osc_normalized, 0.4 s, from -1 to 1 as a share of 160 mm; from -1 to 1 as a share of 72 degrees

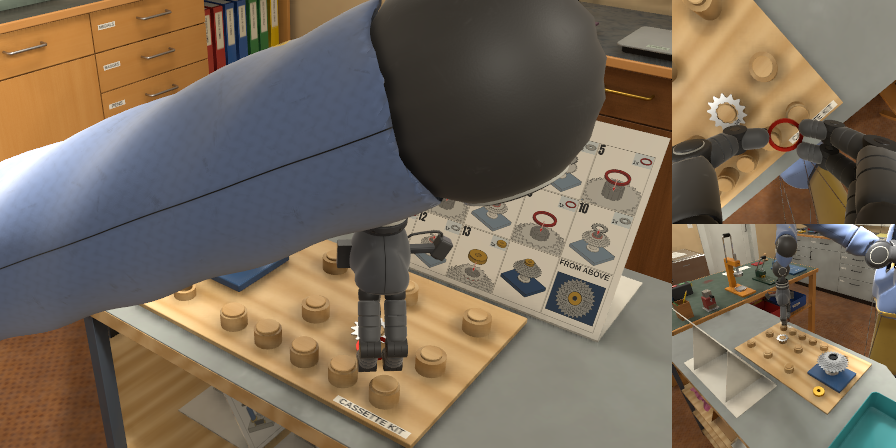R 457 -636 77, -1 1 -100, -96 -29 0, 33, tips 0 -29 158, 15 26 160, -15 27 160. Base. Camera -315 -760 691, 85 19 -49, 22 -97 1

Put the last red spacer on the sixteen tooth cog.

[0.327, 0.368, 0.203, 0.012, 0.005, 0.000, 0.77, 0.000, 0.000, 0.000, 0.000, 0.000, 0.000, 0.000, 0.000, 0.000, 0.000, 0.000, 0.000]
